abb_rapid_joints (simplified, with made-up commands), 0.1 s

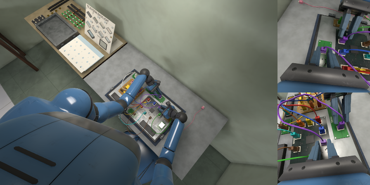R joints -19 9 85 44 -79 107, 469 81 64, 0 72 -70, 100 0 0, 25. L joints 13 20 70 45 -99 81, 542 165 64, 0 -71 -70, -100 0 0, 25. Torso joints 722. Base. Camera 153 -74 1155, 24 31 -92, 71 -71 -6
T_ROB_R: MoveAbsJ [-19.3,8.7,85.4,43.6,-79.0,106.8], v10, fine, tool0;
T_ROB_R: g_MoveTo 24.7;
T_ROB_L: MoveAbsJ [13.1,19.8,70.3,44.6,-99.5,80.8], v10, fine, tool0;
T_ROB_L: g_MoveTo 24.7;
Set_torso [722.4];
Set_base [0.0,0.0,0.0];

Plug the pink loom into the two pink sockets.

T_ROB_R: MoveAbsJ [-16.8,7.4,91.0,43.1,-83.7,107.0], v300, fine, tool0;
T_ROB_L: MoveAbsJ [15.9,20.1,73.4,45.4,-103.2,82.5], v200, fine, tool0;
Set_base [0.0,0.1,0.0];
